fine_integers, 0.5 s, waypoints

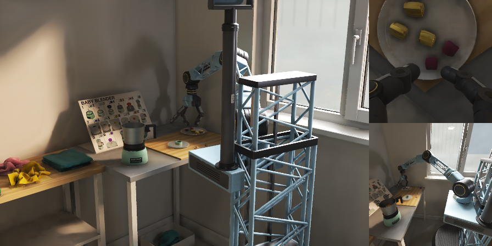R 890 -228 67, -1 0 -100, 50 87 -1, 30, tips 0 -28 176, 30 124 157, 0 25 178, -30 122 159. Base. Camera -1301 1128 776, 83 -49 -27, -51 -86 0
88950,-22831,6673,-8121,-30286,84,2986,0,-2772,17593,3034,12435,15693,0,2544,17819,-3034,12204,15941,0,0,0

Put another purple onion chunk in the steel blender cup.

89011,-22698,3622,-8122,-30293,84,2973,0,-2785,17587,3034,12406,15732,0,2556,17813,-3034,12504,15649,-1,1,1
